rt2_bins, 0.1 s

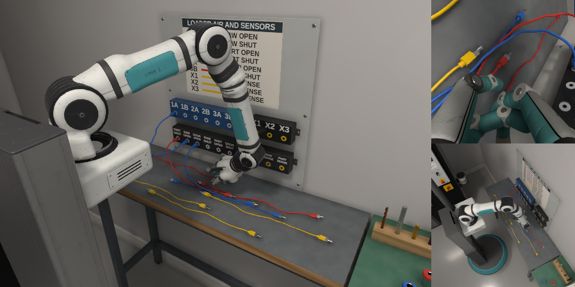R 551 -33 943, 18 71 -68, 97 -3 22, 21, tips 0 -14 145, -14 4 120, 15 22 108, -8 12 147, 20 7 92. Base. Camera -322 -642 1646, 73 51 -46, 56 -83 -4

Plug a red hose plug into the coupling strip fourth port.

0 127 134 124 128 128 139 221 128 128 128 128 128 128 128 128 128 128 128 128 128 128 128 128 128 128
